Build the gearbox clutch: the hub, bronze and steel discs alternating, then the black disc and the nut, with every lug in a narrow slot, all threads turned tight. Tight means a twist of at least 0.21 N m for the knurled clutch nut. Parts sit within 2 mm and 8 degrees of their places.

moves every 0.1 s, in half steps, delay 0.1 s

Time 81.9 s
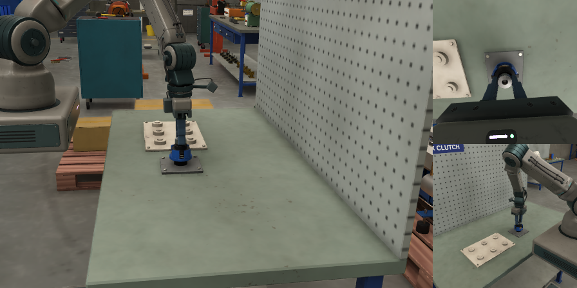C519 R477604562500600500510500400030e434481604

R500498502502592500500
R500498502502572500513
R500498502502542500500
hold
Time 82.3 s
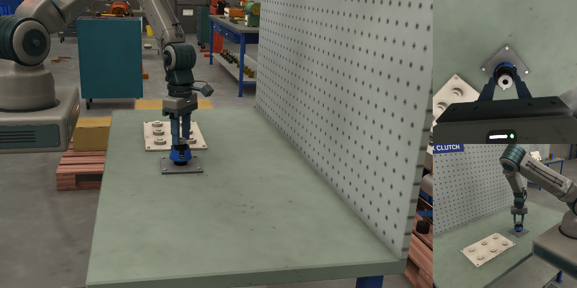C519 R477604562501600500451500413043e432485608

hold
hold
hold
R500500500500472500500
R500500500498444500500e502492494
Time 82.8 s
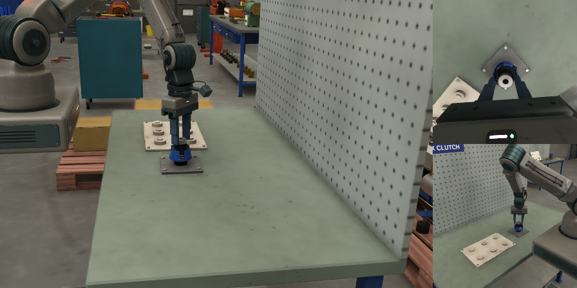C519 R477604562501600500449501414043e432485608

R500500498498416500500
R500500498498400500500e505482480
R500500498500392500500
R500500500500390500500
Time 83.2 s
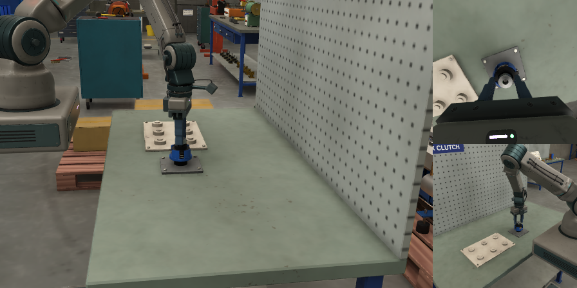C519 R477604562501600500501500400043e433482605

R500500500498388500500e506478472
R500500500498388500500
R500498500498390500500
R500498498500390500500e508476466
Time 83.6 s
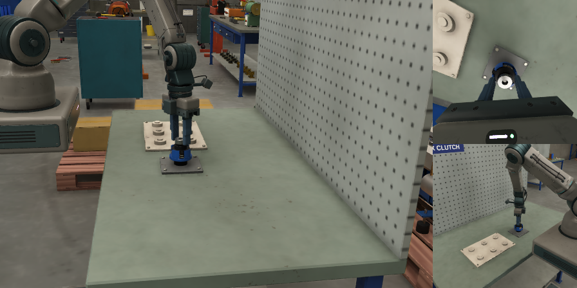C519 R477604562501600500573499431043e434477599

R500500500500390500500
R500500500498390500500
R500500498498390500500
R500500498500388500500
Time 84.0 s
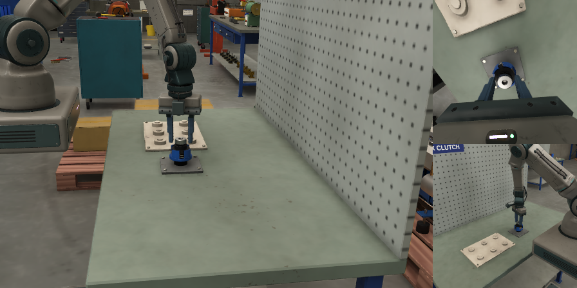C519 R477604562501600500600499504043e436472592

R500500500500388500500
R500498500498390500500e506484464
R498500500498390500500
R500500500498390500500
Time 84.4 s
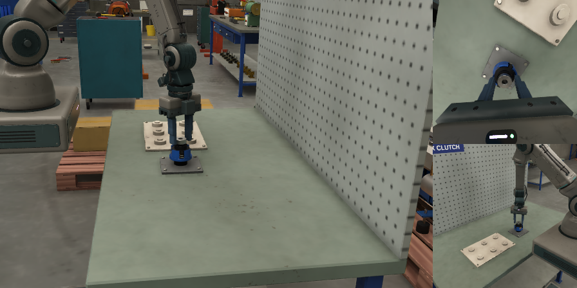C519 R477604562501600500567499575043e438468582

R500500498498390500500
R500500500498390500500
R500500500500390500500
R500500500500390502500
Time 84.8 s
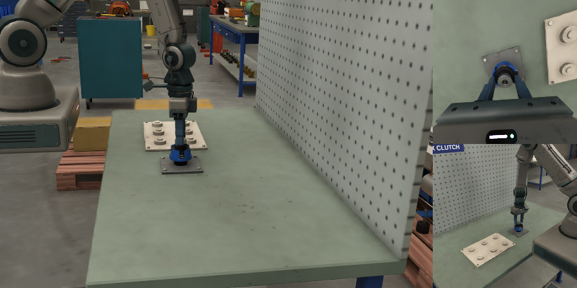C519 R477604562501600500493500600043e440465573

R500500498498390500500e504496470
R500500500498390500500
R498500500498390500500
R500500498498390500500
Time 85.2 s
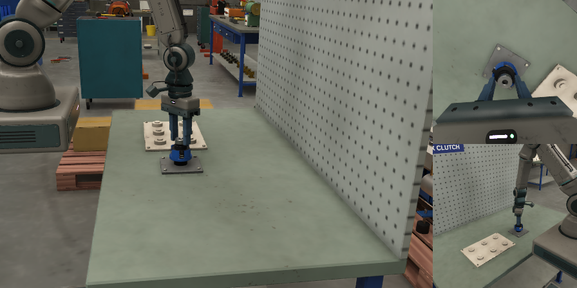C519 R477604562501600500423501564043e442464566

R500500500500390500500
R500500500500390500500
R500500500498390500500
R500500500498392500500
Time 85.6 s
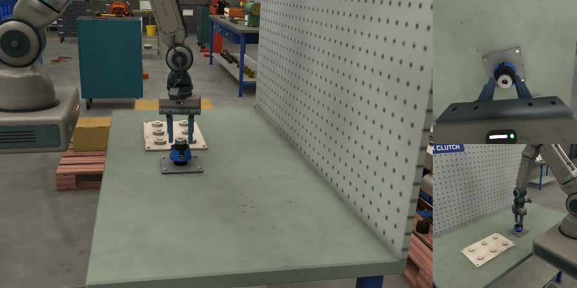C519 R477604562501600500401501489043e443464557

R500500500498392500500
R500500498498390500500e504500470
R498500500500390500500
R498500500500390500500
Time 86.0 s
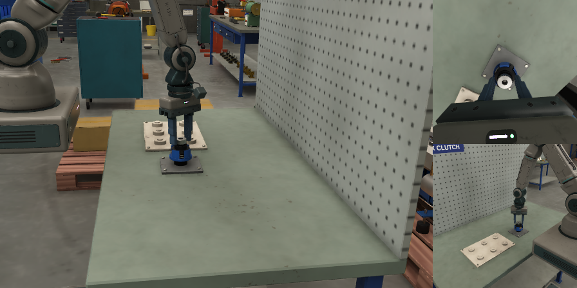C519 R477604562501600500438500422043e444464551

R500500498498390500500e506504468
R500500500498390500500
R500500502498390502500e507512448
R500502498500394502500e510520419
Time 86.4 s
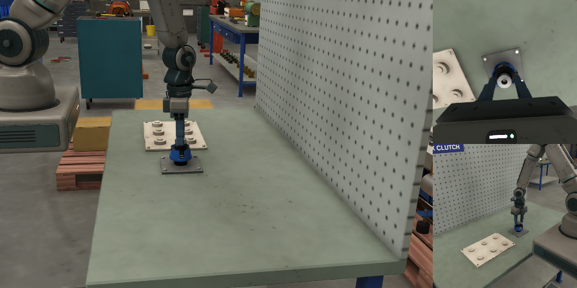C519 R477604562501600500513500401043e446465544

R500500496500408500500e511526411
R500500500500428500500e510526419
R500500502500460500500
hold
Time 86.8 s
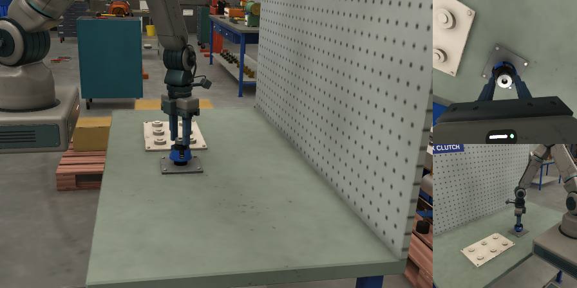C519 R477604562501600500572500431043e448469527

R500500500
R500500500500500500460
R500500500500500500460
R500500500500500500467
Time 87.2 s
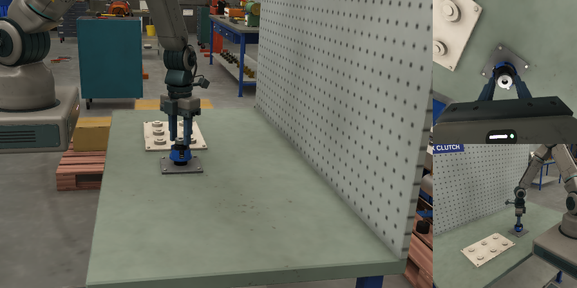C519 R477604562501600500576500435030e448470526

hold
hold
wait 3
R500500500500528500500
R500500500500558500500
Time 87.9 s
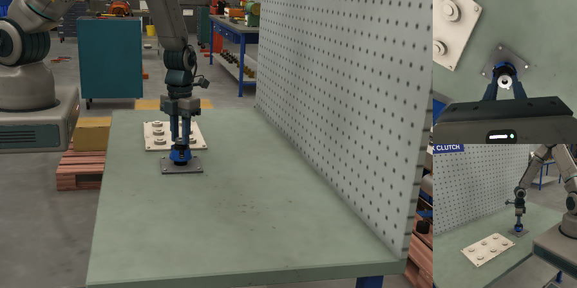C519 R477604562501600500575500434030e448470526

R500500500500586500500
R500500500502602500500
R502500500502610498500
R502500500502612498500
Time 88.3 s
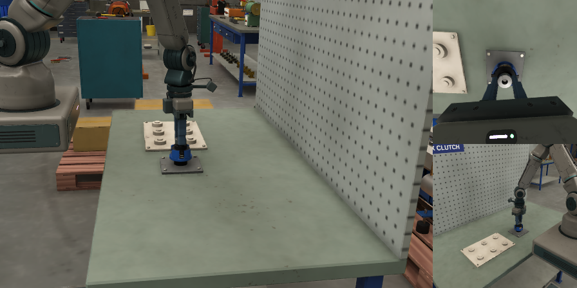C519 R477604562500600500521500402030e448468532

R502500498502614498500
R502500498502614498500
R502500498502614498500
R502500498502612498500
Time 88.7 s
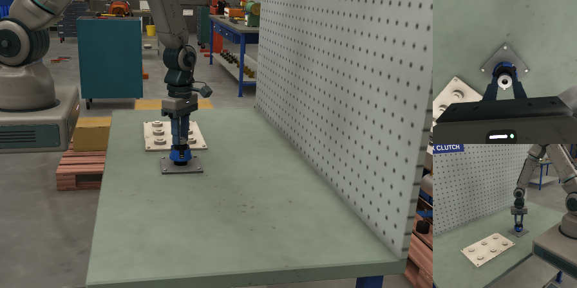C519 R477604562500600500442500418030e446465541

R502500498502612498500
R500500498502614498500
R500500498502614498500
R500498496502612498500
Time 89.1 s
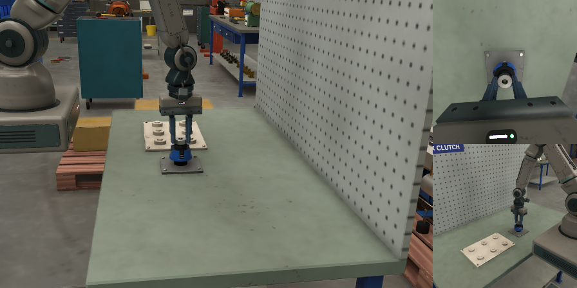C519 R477604563500600500400500496030e445464550

R500498496502612498500
R500498496500614498500
R498498498500614498500
R498498498500612498500
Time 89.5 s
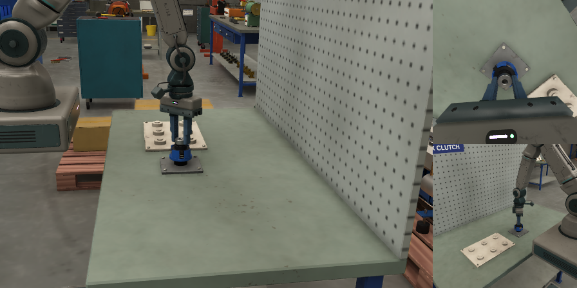C519 R477604562500600500422500563030e444464555

R498498498500612498500
R498498498500612500500
R498498498500612500500
R498498498502614500500e490504545
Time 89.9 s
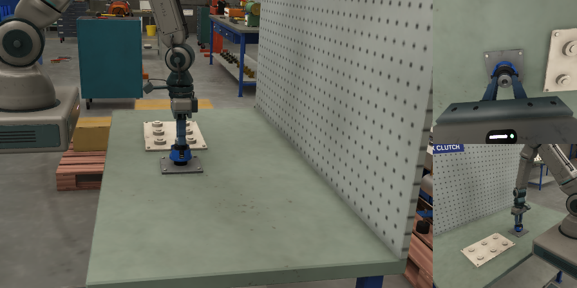C519 R477604562501600500493500600030e443464563

R498498500502614500500
R498498500502612500500
R498498500502612500500
R498498502502612498500
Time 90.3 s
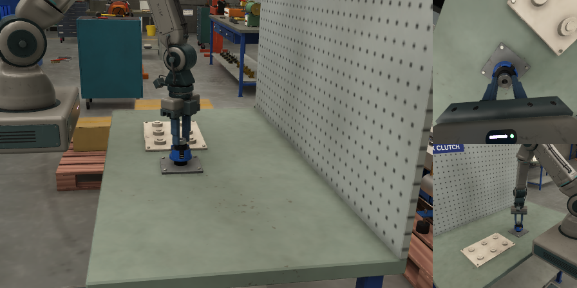C519 R477604562500600499568500573030e441466572

R498498502502612498500
R498498502504612498500
R500498502504612498500
R500498502502612498500
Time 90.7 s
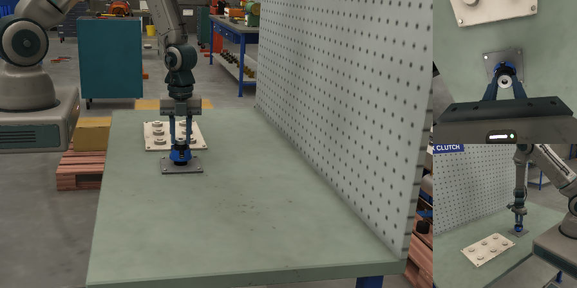C519 R477604562500600500600500501030e439468581

R500498502502614498500
R500498502502614498500
R502498502502612498500
R502498502502612498500
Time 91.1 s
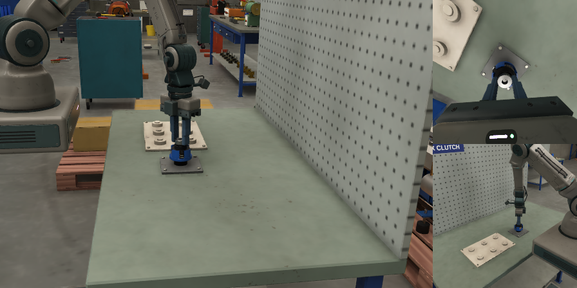C519 R477604562500600500561500421030e437473592

R502498502502612498500
R502498502502612498500e488524541
R502498502502612500500
R502498502502610500500
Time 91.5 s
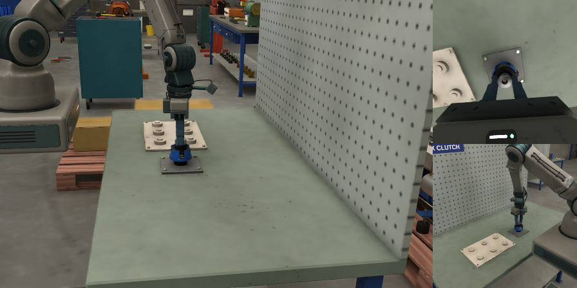C519 R477604562500600500495500400030e435477598

R502498502502596498500
R502498502502574498512
R502498500502542498500
hold
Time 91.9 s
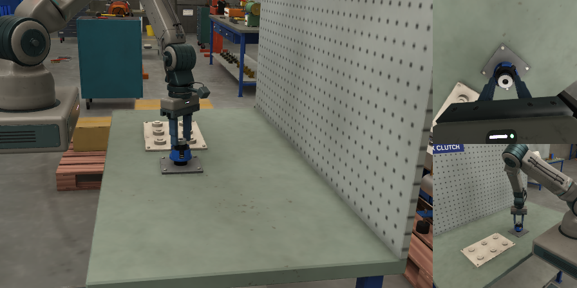C519 R477604562501600500436500423042e433481604

hold
R500500500500500500500
hold
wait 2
R500500500500472500500
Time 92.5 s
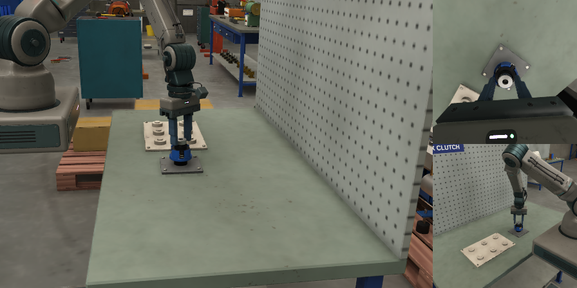C519 R477604562501600500435501424042e433481604

R500500500500442500500
R500500500498414500500e505486482
R498500500498398500500
R500500500498390500500
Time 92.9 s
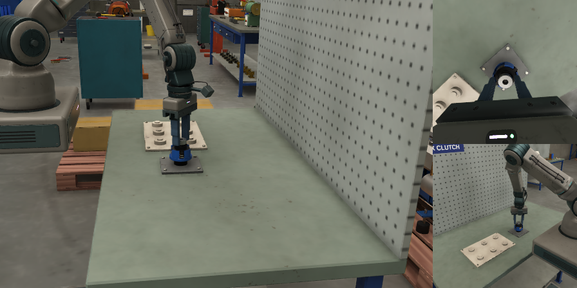C519 R477604562501600500466500406042e434479601

R500500498500386500500
R500500498500386500500
R500498500498388500500e506480466
R500498500498388500500
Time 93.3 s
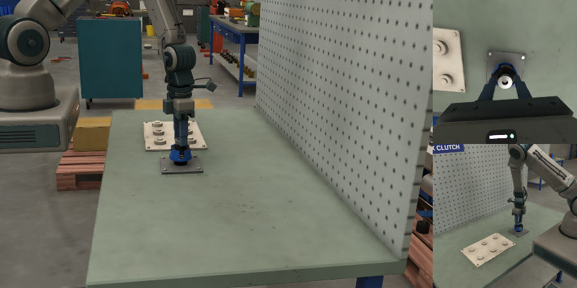C519 R477604562501600500545500411042e436474593

R500500500498386500500
R500500498498386500500
R500500498498386500500
R500500500500388500500
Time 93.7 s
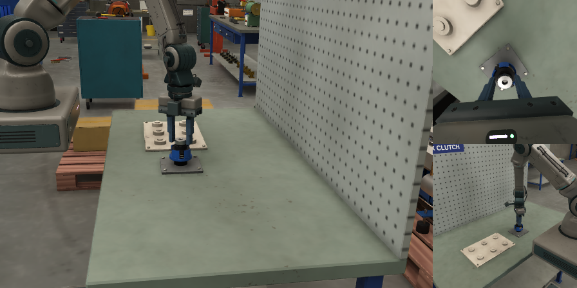C519 R477604562501600500596499472042e438470585

R500500500500388500500
R500500500498388500500
R500500500498386500500
R500500500498388502500
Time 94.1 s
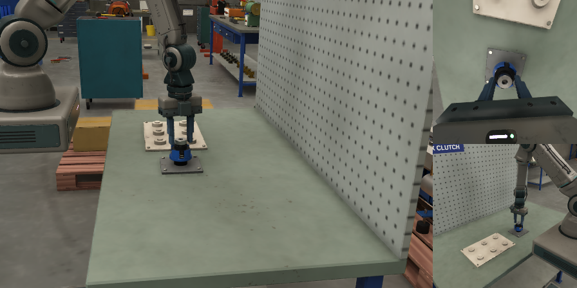C519 R477604562501600500586499550042e440466576

R500500498498388502500
R500500500498388500500
R500498500500388500500
R498500500500388500500
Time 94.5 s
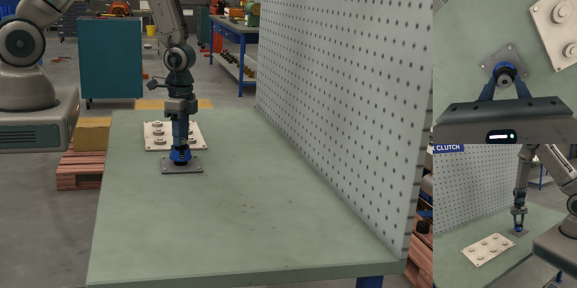C519 R477604562501600500522500598042e442465567

R500500500498388500500
R500500500498388500500e505498474
R500500500498388500500
R498500498498388500500
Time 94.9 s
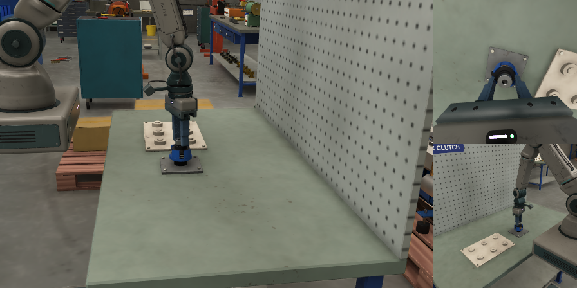C519 R477604562501600500444501583042e443464560

R498500498498386500500
R500500500500386502500
R500500500500388502500
R500500498498388500500
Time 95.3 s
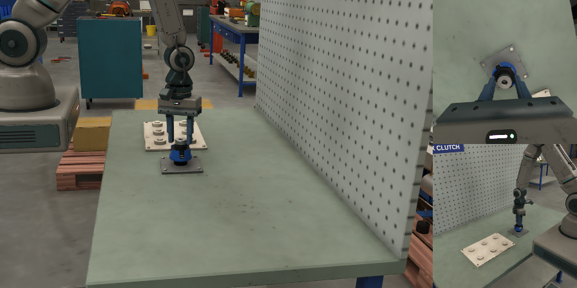C519 R477604562501600500401501515042e444464553

R500500500498388500500
R500500500498388500500
R500500498500388500500
R500500500500388500500e506506464
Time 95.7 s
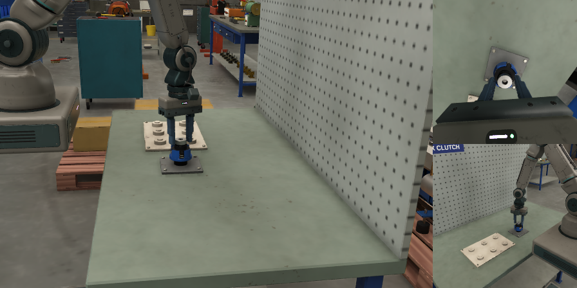C519 R477604562501600500421500438042e446465545

R500500500500388500500
R500500500498388500500
R500502498498388500500
R500500500500388500500
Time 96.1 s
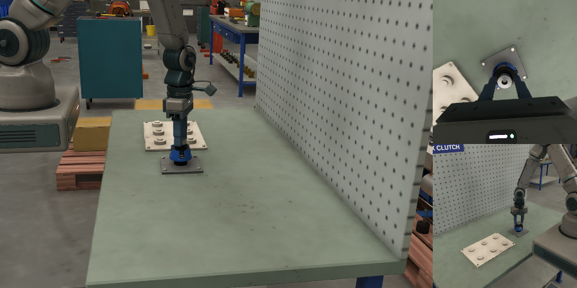C519 R477604562501600500491500400042e447466537

R500500500500390500500
R500500500500406500500
R500500500498426500500
R500500500500458500500
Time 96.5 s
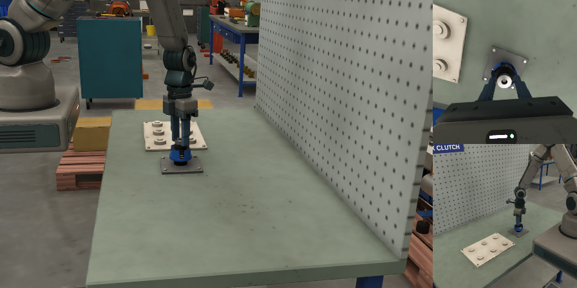C519 R477604562501600500563499422042e448470527

Re501508484
hold
R500500500500500500460
R500500502500500500460
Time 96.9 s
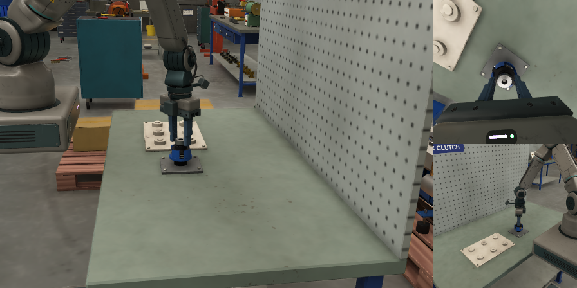C519 R477604562501600500576499435042e449471524

R498500500500500500464
R500500500
hold
hold
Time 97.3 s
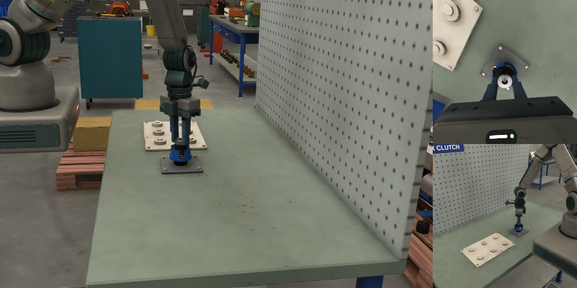C519 R477604562501600500576499436030e449471524

R500500500500528500500
R500500500500558500500
R500500500500584500500
R500500500500600500500
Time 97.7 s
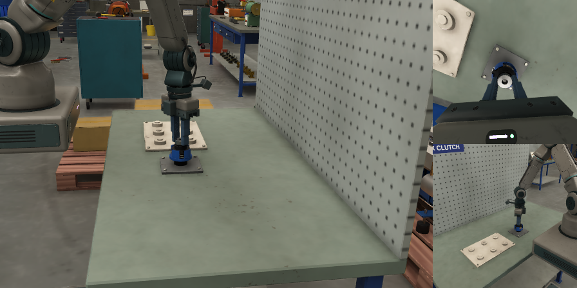C519 R477604562501600500562500422030e449470526

R500500500502608500500
R502500498502610500500
R502500498502610500500
R502500498502610500500
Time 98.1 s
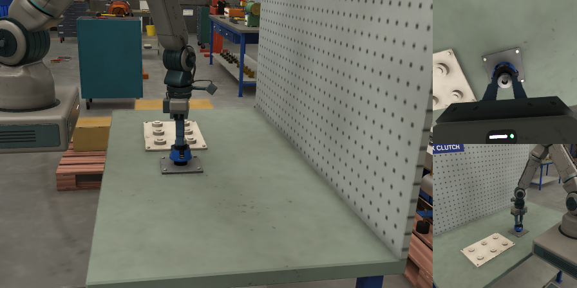C519 R477604562501600500492500400030e448467535

R502500498502610500500
R502500498502612498500
R502500498502612498500
R500500498502610498500
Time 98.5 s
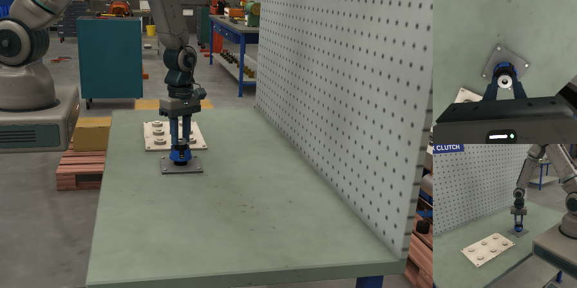C519 R477604562500600500423500436030e446465544

R500500498502610498500
R500500498502610498500
R500500496502612498500
R500500496500612498500e490496543
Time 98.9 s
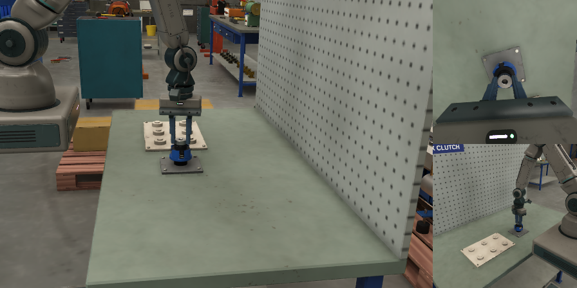C519 R477604562500600500401500511030e445465550

R500500496500610498500
R498500498500610498500
R498500498500610498500
R498500498500610498500
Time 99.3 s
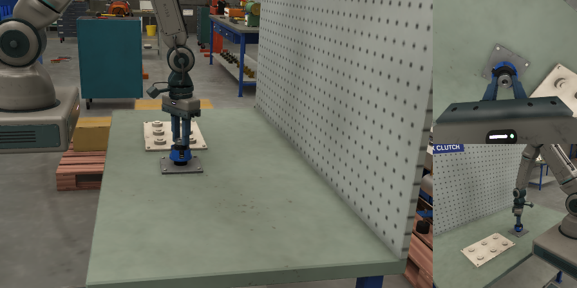C519 R477605562500600500439500579030e444464558

R498500498500610500500
R498500498500610500500
R498500500502610500500
R498500500502610500500
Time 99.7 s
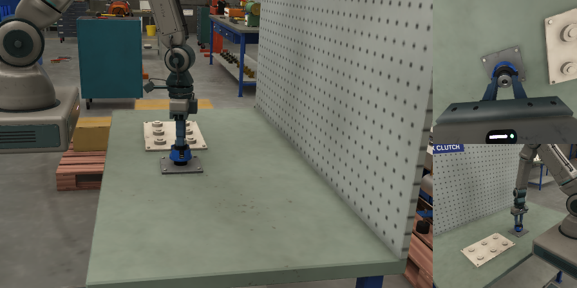C519 R477605562501600500514500599030e443465565

R498500500502610500500
R498500500502610500500
R498498502502610500500
R498498502502610498500
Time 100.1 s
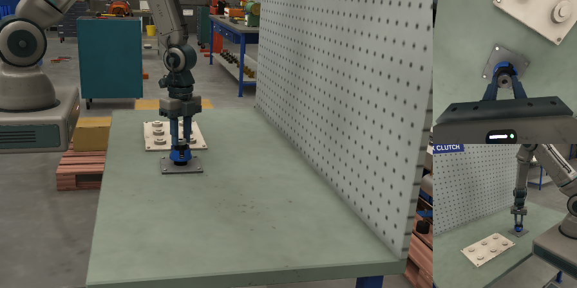C519 R477605562500600499586500551030e440467576

R500498502502610498500e490512543
R500498502502610498500
R500498502502610498500
R500498502502610498500
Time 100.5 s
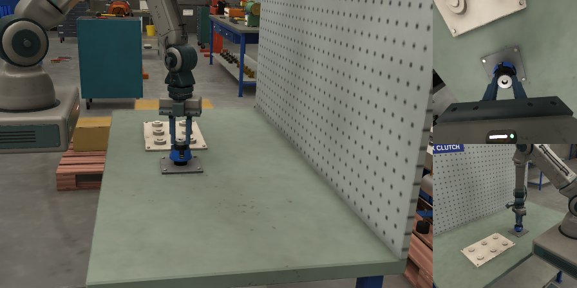C519 R477605562500600499599500483030e439469583

R500498502502610496500
R502498502502610498500
R502498502502610498500e488522543
R502498502502610498500
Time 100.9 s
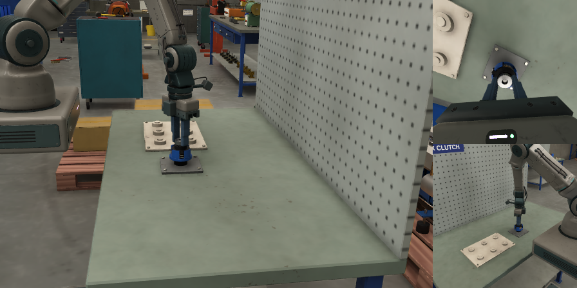C519 R477605562500600500557500418030e437473591

R502498502500610498500
R502498502500608498500
R502498502502592498500
R502498502502572498512
